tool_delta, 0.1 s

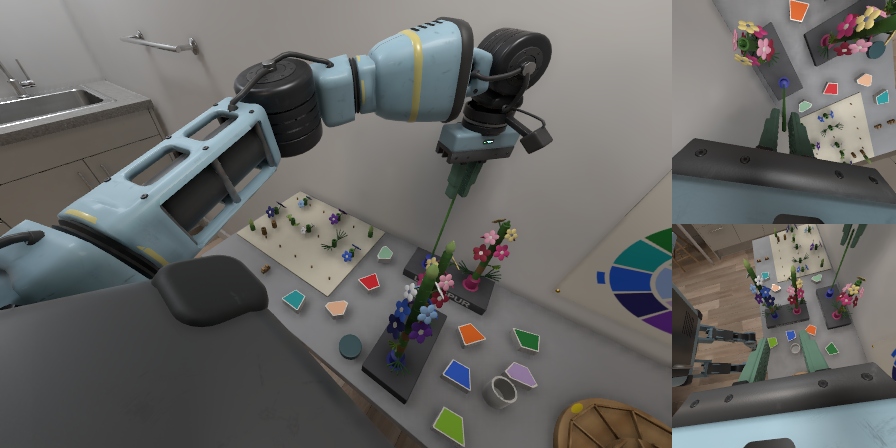R 306 191 99, -54 73 41, 61 0 79, 42. L 230 276 400, 0 100 0, -98 0 -20, 14. Base. Head 44 42. Camera 520, 0 67 74, 100 0 0

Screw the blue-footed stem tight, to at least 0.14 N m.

R500500500500500500500 L500500500500500500486 B500500500
